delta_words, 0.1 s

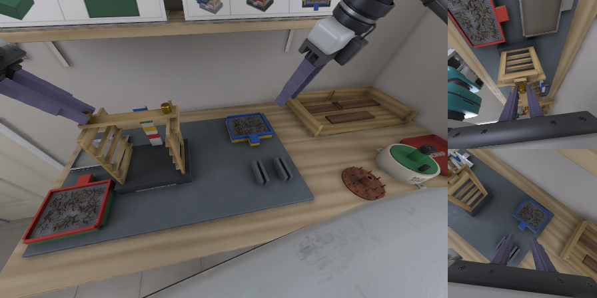R 164 205 354, -22 94 26, 76 0 65, 46. L -316 204 280, 62 78 12, -18 -1 98, 21. Base. Camera 453, 0 76 65, 100 0 0

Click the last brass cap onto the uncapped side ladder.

R left 1 away 1 tipaway 0 L left 1 down 6 tipnear 1 tipleft 1 open 25 B500500500
